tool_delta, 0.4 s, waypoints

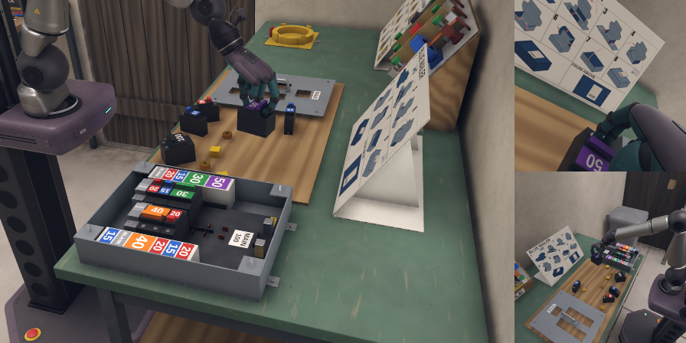R 5 491 988, -1 100 2, 90 1 -44, 36, tips 15 20 124, 23 71 126, 6 71 125, -10 42 56, -22 42 51. Base. Camera 672, 0 56 83, 100 -1 0

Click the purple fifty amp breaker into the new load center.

R425521497500500435485t502529492i499486496m500486495r500500500l500500500 B500500500
